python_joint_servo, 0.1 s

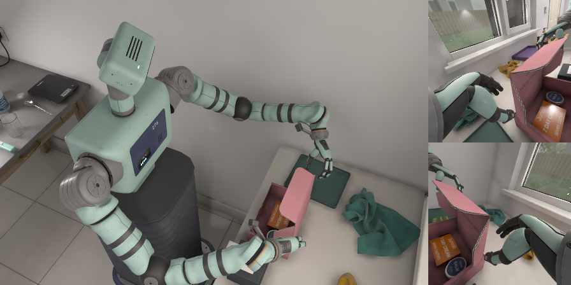R joints 42 16 -19 85 74 -77 37, 552 -15 185, -15 52 -84, 90 42 10, 45, tips 13 11 105, 18 68 105, 3 68 105. L joints 35 36 2 74 105 -94 14, 555 276 185, -15 -52 -84, -90 43 -10, 45, tips 13 -11 104, 18 -69 106, 3 -69 105. Torso joints 303. Base. Camera 614 -583 1251, -31 59 -75, 90 44 -3
right.servo_j([0.734, 0.285, -0.333, 1.475, 1.293, -1.346, 0.653])
right.gripper.move(0.045)
right.move_thumb(0.013, 0.011, 0.105)
right.move_index(0.018, 0.068, 0.105)
right.move_middle(0.003, 0.068, 0.105)
left.servo_j([0.615, 0.628, 0.039, 1.292, 1.833, -1.634, 0.242])
left.gripper.move(0.045)
left.move_thumb(0.013, -0.011, 0.104)
left.move_index(0.018, -0.069, 0.106)
left.move_middle(0.003, -0.069, 0.105)
torso.move(0.303)
base.move(0.000, 0.000, 0.000)

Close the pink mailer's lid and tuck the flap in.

right.servo_j([0.748, 0.272, -0.341, 1.455, 1.285, -1.344, 0.660])
left.servo_j([0.618, 0.623, 0.028, 1.300, 1.828, -1.632, 0.262])
